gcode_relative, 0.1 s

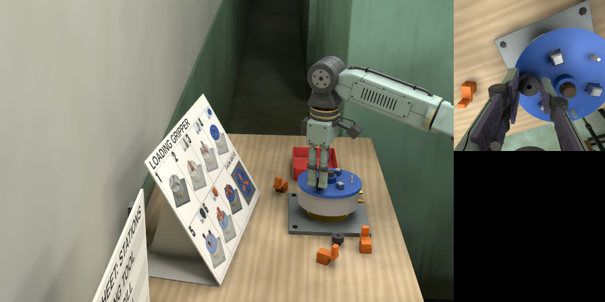R 606 330 989, 0 0 -100, -7 -100 0, 26. Base. Camera 291 1678 1656, 34 -85 -40, -93 -38 0

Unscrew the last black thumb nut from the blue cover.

G91 G1 X0.0 Y0.0 Z0.0 A0.1 B-0.1 C10.9 S17.1
